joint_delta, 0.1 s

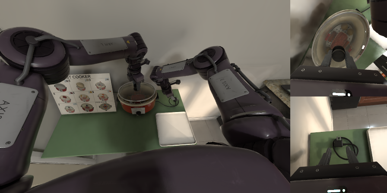R joints 92 18 -137 66 -75 2 58, 534 -330 66, -7 -53 -85, -99 14 0, 44. L joints 108 -8 -120 60 -70 30 92, 555 -51 226, 0 0 -100, -93 -38 0, 37. Torso joints 855. Base. Head -12 54. Camera 131 -18 696, 57 -12 -81, -21 -98 0

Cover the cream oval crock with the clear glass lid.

R501501501503499499501500 L502507503509499497501484 B500500500 E501500
